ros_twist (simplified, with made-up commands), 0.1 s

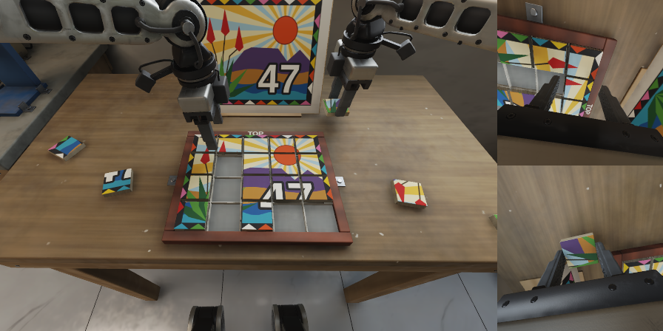R 551 -220 54, 0 0 -100, -100 0 0, 51. L 455 63 60, -1 -11 -99, 100 -7 0, 66. Base. Head -1 53. Camera 114 -2 387, 61 -1 -80, -2 -100 0

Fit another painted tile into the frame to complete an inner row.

right_twist: {linear: {x: -0.131, y: 0.168, z: 0.028}, angular: {x: 0.00, y: 0.00, z: 0.00}}
right_gripper: {position: 0.046}
left_twist: {linear: {x: 0.007, y: 0.212, z: 0.017}, angular: {x: 0.12, y: -0.02, z: -0.31}}
left_gripper: {position: 0.066}
cmd_vel: {linear: {x: 0.000, y: 0.000}, angular: {z: 0.00}}
head: {pan: 0.00, tilt: 0.00}
